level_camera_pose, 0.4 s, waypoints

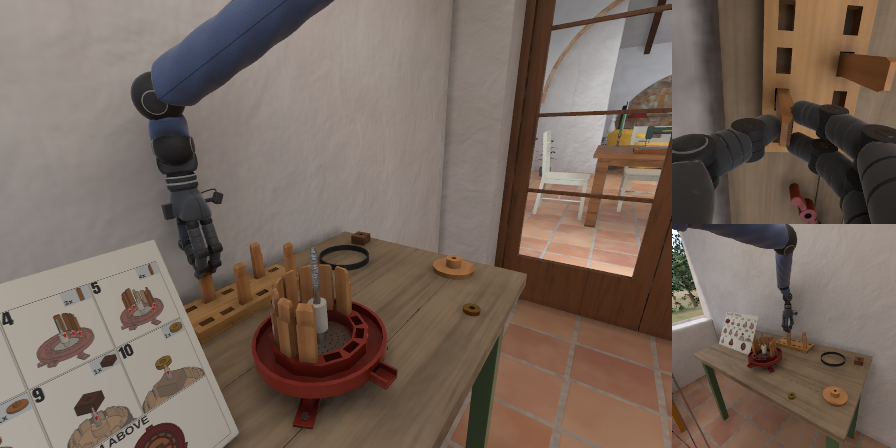R -319 300 651, 5 100 -4, 76 -6 -64, 6, tips 0 -14 177, 15 15 178, -15 13 179. Base. Camera 418, -1 31 95, 100 5 0
R420575413505600496576494436006t500500500i500500500m500500500 B500500500

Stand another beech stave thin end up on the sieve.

R425557408504600497574494433000t500514493i500491496m500489494
